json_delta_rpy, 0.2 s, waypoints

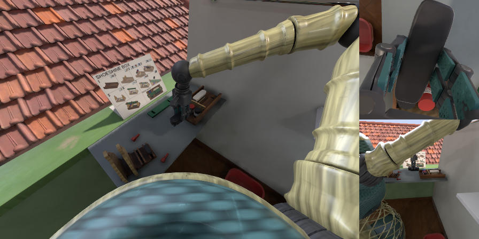R 568 -34 150, 1 0 -100, 78 62 1, 43. Base. Camera 127 -4 609, 66 -3 -75, -5 -100 0

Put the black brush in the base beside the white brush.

{"arm": {"position": {"x": 38.7, "y": -34.2, "z": 2.8}, "rotation": {"roll": -0.5, "pitch": 0.0, "yaw": 1.5}, "grip": 0.31}, "base": {"forward": 0.1, "left": 0.0, "turn_left": 0.0}}
